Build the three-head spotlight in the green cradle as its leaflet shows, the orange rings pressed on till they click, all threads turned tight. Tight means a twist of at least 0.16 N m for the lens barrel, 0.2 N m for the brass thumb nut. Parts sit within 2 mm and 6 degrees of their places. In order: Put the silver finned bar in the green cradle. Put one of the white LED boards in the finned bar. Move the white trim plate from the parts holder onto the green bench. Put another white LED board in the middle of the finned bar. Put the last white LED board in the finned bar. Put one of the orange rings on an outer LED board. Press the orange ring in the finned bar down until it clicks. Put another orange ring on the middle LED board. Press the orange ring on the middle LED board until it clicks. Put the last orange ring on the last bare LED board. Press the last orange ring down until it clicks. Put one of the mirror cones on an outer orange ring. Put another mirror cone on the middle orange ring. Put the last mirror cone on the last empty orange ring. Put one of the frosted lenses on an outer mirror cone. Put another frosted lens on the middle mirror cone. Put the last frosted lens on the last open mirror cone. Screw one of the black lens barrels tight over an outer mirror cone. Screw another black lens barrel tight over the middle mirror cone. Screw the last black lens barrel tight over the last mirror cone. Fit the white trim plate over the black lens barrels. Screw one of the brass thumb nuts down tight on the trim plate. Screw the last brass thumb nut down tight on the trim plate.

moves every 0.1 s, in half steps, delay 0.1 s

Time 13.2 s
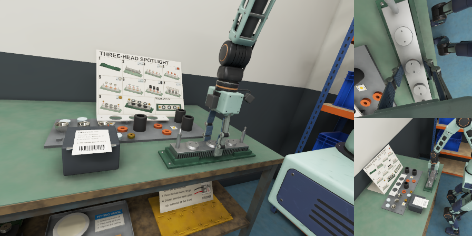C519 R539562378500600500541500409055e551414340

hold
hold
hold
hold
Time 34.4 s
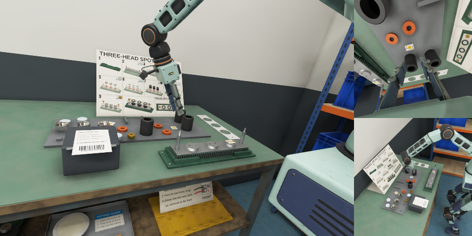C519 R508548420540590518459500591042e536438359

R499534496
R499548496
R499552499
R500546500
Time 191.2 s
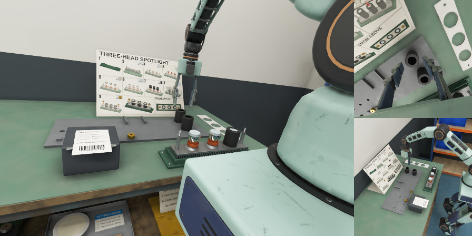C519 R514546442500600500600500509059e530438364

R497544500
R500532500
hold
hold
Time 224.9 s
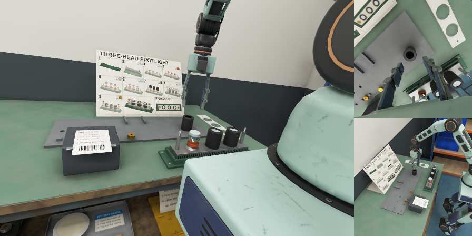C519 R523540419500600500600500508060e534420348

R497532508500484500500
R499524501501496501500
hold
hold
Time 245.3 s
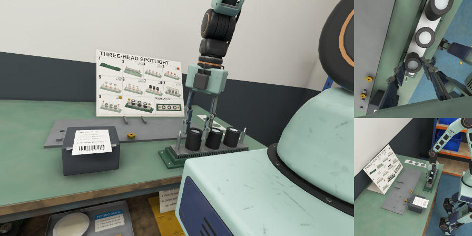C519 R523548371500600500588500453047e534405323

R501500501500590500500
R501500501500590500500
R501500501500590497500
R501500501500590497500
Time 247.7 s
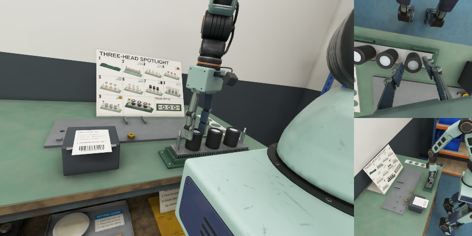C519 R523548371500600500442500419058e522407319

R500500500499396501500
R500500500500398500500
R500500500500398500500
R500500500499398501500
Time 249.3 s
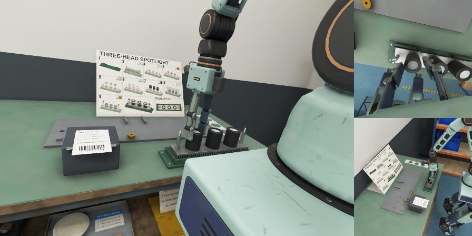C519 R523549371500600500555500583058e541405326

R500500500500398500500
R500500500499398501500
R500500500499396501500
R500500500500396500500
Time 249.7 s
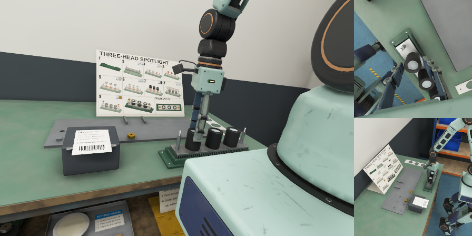C519 R523548371500600500480500598058e546405328

R500500500500396500500
R500500500500398500500
R500500500499396501500
R500500500499396501500
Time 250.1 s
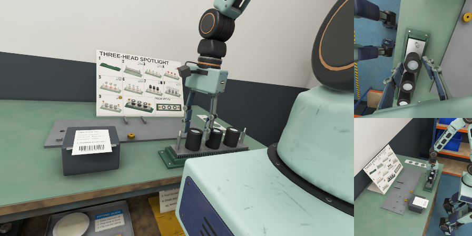C519 R523548371501600500416500554058e550406330

R500500500500396500500
R500500500500400500500
R500500500499416501500
R500500500499436501482
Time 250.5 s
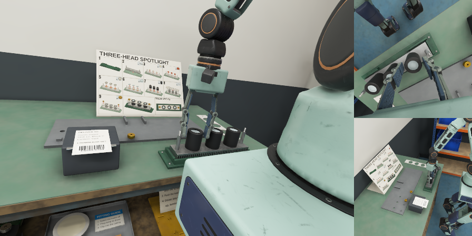C519 R523548371501600500401501488058e556407332

R500502500500462500500
R500500500500484500500
R500500500
hold
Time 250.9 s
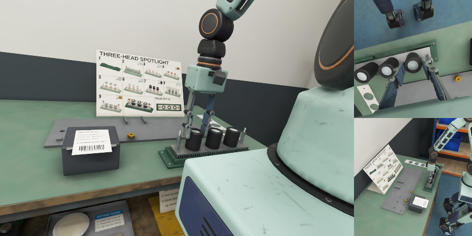C519 R523549371501600500410500456047e559408333

hold
R501500501500502500492
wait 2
R500500500500514500500
R500500500500540500500
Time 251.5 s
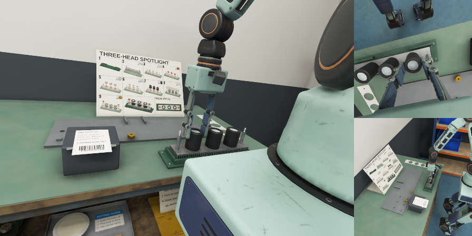C519 R523549371501600499409500458047e559408333

R501500501501564499500
R501500501501580499500
R501500501501588499500
R501500501501590499500
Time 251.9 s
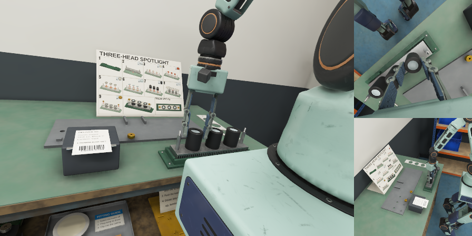C519 R523549371500600500400500499047e555407332

R500500500501592499500
R500500500501592499500
R501500501500590500500
R501500501500590500500
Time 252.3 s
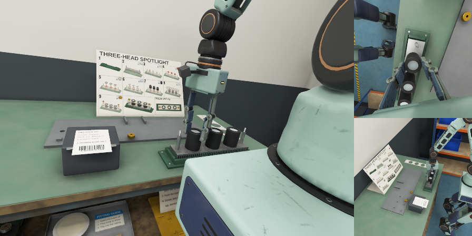C519 R523549371500600500428500570047e550406330

R501500501500592500500
R501500501499592499500
R500500500500590497500
R500500500500590497500
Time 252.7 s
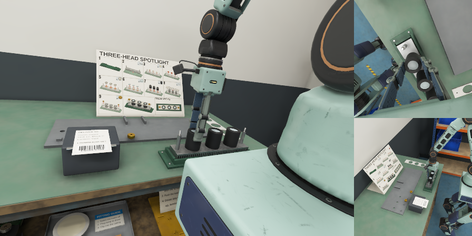C519 R523549371499600500481500598047e547406328

R501500501500590500500
R501500501500592500500
R501500501501590499500
R501500501501590499500
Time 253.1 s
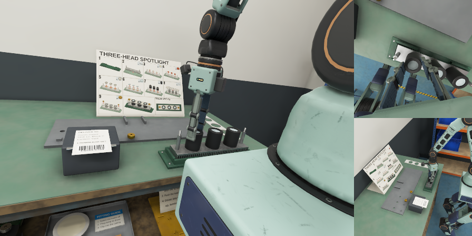C519 R523549371500600500556500583047e542405327

R501500501501590499500
R501500501501590499500
R501500501501590499500
R501500501501590499500
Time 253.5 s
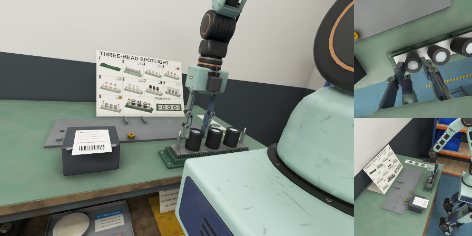C519 R523549371500600500596500528047e539405326

R501500501501590499500
R501500501500590497500
R501500501500590497500
R500500500501590499500
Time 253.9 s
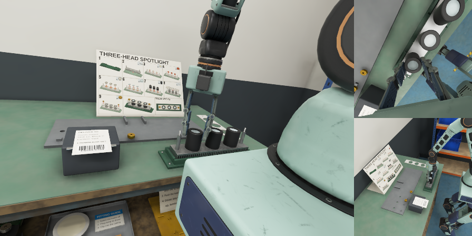C519 R523549371500600500592500461047e535405324

R500500500501590499500
R501500501501590499500
R501500501501592499500
R501500501501590499500
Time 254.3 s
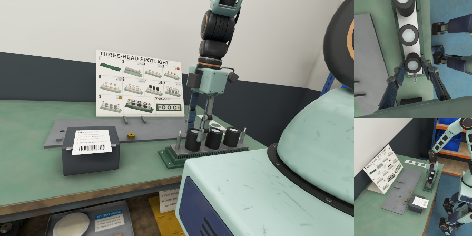C519 R522549371500600500553500415047e531406323

R503500500501590499500
R503500500501590499500
R503500500501590499500
R501500499501592499500
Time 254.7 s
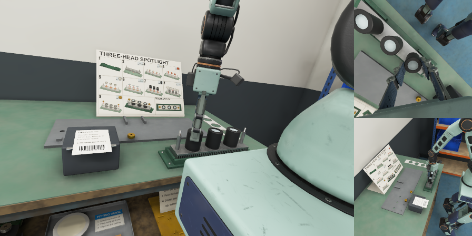C519 R522549371500600500478500402047e526406321

R501500499501590499500
R501500499501592499500
R503500500500588500500
R500500500500464500500
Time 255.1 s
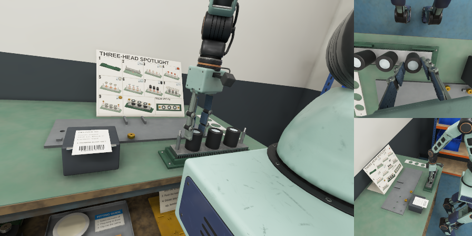C519 R523549370500600500421500438047e521408319

hold
hold
hold
hold
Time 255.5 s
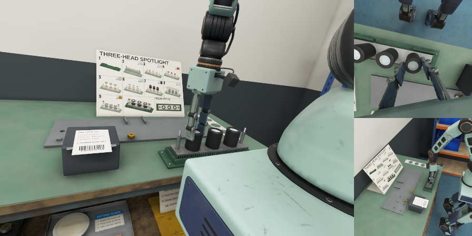C519 R523549370500600500438500422047e522407320

R499500501500510500500
R499500501500522500500
R499500501500528500500
R500500500500526500500
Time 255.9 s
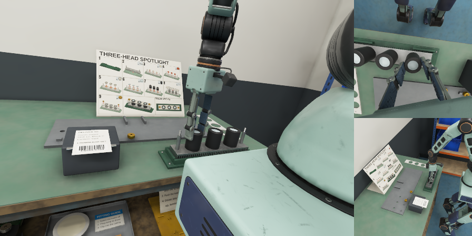C519 R522549371500600500430500428046e521408320

R500500500500516500500
R500500500500506500500
hold
hold
R501500499500502500510
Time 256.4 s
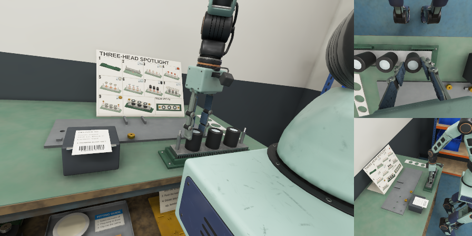C519 R522549371500600499424500435046e520408319

hold
hold
hold
hold
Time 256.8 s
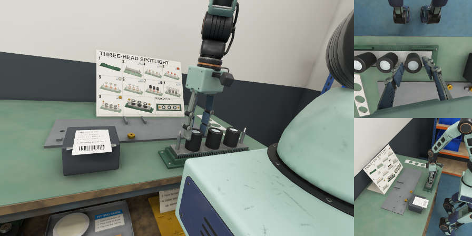C519 R523549371500600499423500436056e520408319

hold
R500478500
R502456509501500501504
R517456536503504503500
R534470570504508502508
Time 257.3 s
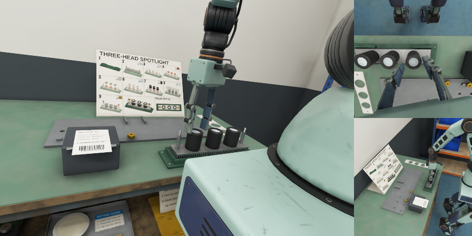C519 R523543372499600501423500436059e523406316

R545486594506510503500
R552496607507512505504
R555500614507514505500
R554502613507512505504
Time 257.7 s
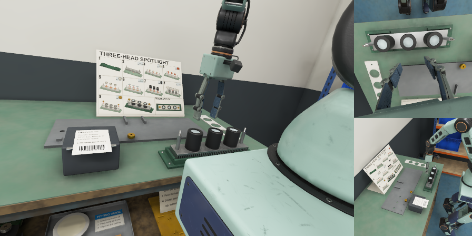C519 R533540393497600504418500443069e523409325

R554500613510512505500
R554500613510512505504
R553500612510512505500
R554500613511514503504
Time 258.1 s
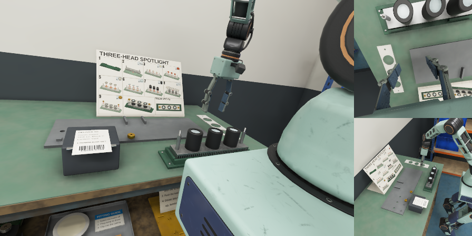C519 R543540416494599509414499450077e525418342

R554500613511514503500
R551504610511512503503
R545522597510510502500
R533544572507508502500
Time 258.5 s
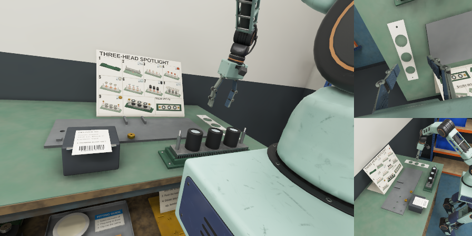C519 R556541443492598516409500459084e531430358

R518566540506506500500
R506576516
R498570504
R499554501503500500500
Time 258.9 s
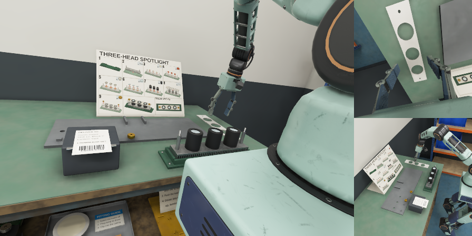C519 R560555451492598519407500462084e535441368

R499530499
R500510497
hold
hold
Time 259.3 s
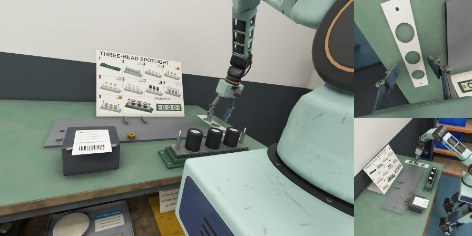C519 R560561451492598520407500462084e535445370

hold
R499504501
R497508500
R497512500
R500512500
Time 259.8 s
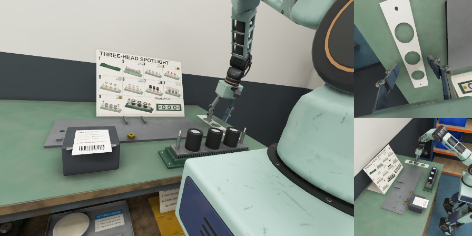C519 R560562451492598520407500462084e535445370

R500512500
R499510501
R499510501
R500510500
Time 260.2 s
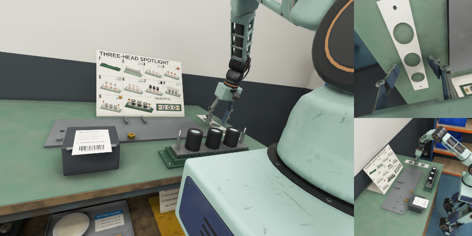C519 R559564451492598520408500462084e535446371

R500512500
R500512500
R500512500
R500512500
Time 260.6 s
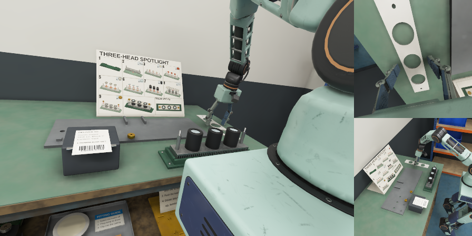C519 R559567451492598520407500462084e536448371

R500500500
hold
hold
hold
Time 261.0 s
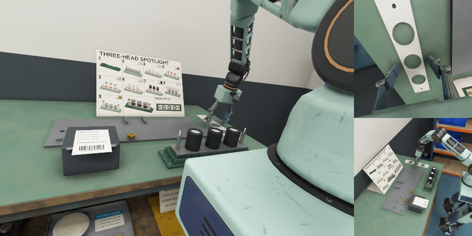C519 R559567451492598520407500462084e536448372

hold
hold
R499500499500498500465
hold
hold
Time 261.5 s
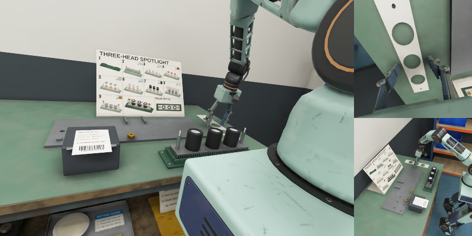C519 R559567451492598519408500461077e536448372

hold
hold
hold
hold
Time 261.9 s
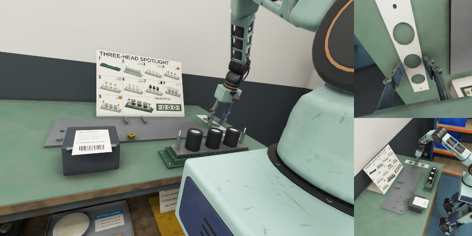C519 R559566451491598519408500461059e536448371

R501506501
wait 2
R501484501
R501458501
R499424501
R499406499
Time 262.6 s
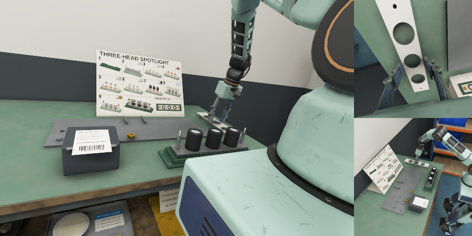C519 R559560451492598520408500461059e536445370

R495404486499490501500
R490416468497478500500
R483448440500462500500
R474480415499448501500
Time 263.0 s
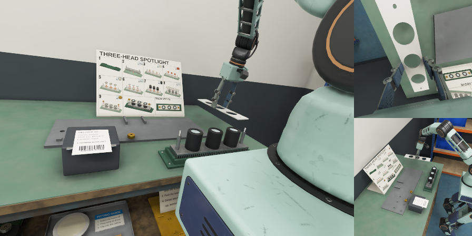C519 R558541446490598518413500451059e535434362

R471494405499440501500
R472498404497438500500
R473500402497438500500
R472500404497440500500
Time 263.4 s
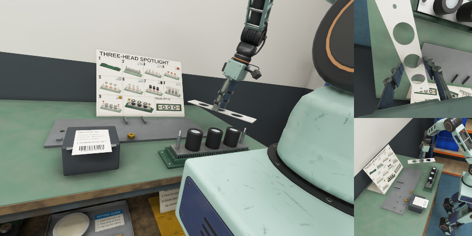C519 R552540425483598512444501417059e538421351

R472500404496440501500
R472500404496438501500
R473500402499438501500
R472500401499438501500
